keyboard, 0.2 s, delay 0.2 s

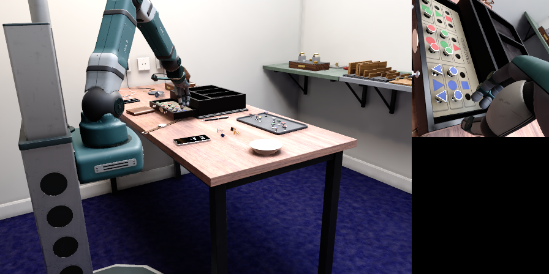R -110 348 1521, 7 100 3, 28 -5 96, 26, tips 16 27 125, 21 68 126, 4 68 126. Base. Camera 419, -1 31 95, 100 3 0

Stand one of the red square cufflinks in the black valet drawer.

> d46 s5 e3 l1
